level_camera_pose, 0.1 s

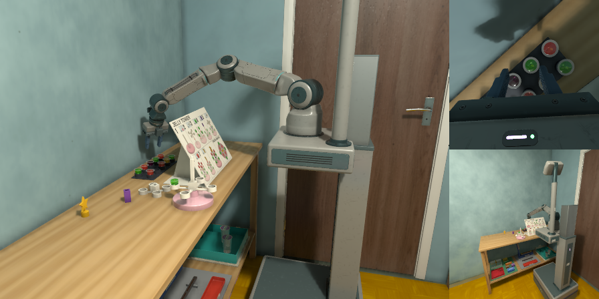R -343 417 1570, -23 93 28, 78 1 62, 52. Base. Camera 525, 0 27 96, 100 0 0
R414604643477593528578501562052 B500500500

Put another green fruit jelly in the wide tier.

R415604647477593529579500562052
